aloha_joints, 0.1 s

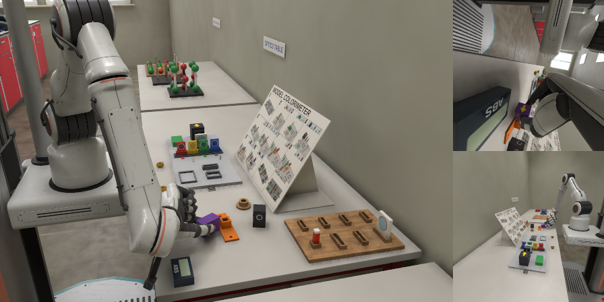R joints 67 37 115 6 105 94, 365 -218 41, 76 41 -50, -48 88 -1, 12, tips 21 42 176, 22 88 178, 9 62 96, -14 58 85, -30 57 77. Torso joints 471. Base. Camera 245 -1022 592, 21 89 -40, 97 -23 -1
[1.174, 0.649, 2.008, 0.101, 1.837, 1.645, 0.09, 0.021, 0.042, 0.176, 0.022, 0.088, 0.178, 0.009, 0.062, 0.096, -0.014, 0.058, 0.085, -0.030, 0.057, 0.077, 0.471, 0.000, 0.000, 0.000]

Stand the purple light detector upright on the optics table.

[1.174, 0.623, 2.015, 0.089, 1.860, 1.646, 0.00, 0.022, 0.057, 0.173, 0.024, 0.074, 0.174, 0.009, 0.062, 0.093, -0.014, 0.058, 0.082, -0.030, 0.058, 0.074, 0.471, 0.000, 0.000, 0.000]
